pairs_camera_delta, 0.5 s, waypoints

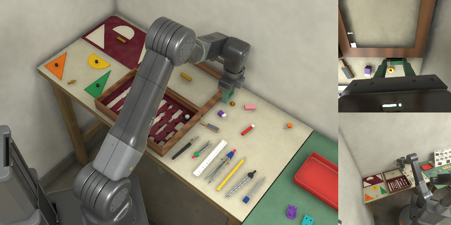R 219 -64 1474, -1 61 79, 57 -64 51, 43. Base. Camera 1148, 0 -61 -79

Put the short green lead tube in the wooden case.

position x=-16 y=-6 z=-30 rotation rx=-0.1 ry=+8.5 rz=+11.1 grip=-10 | base forward=+0 left=+0 turn_left=+0.0
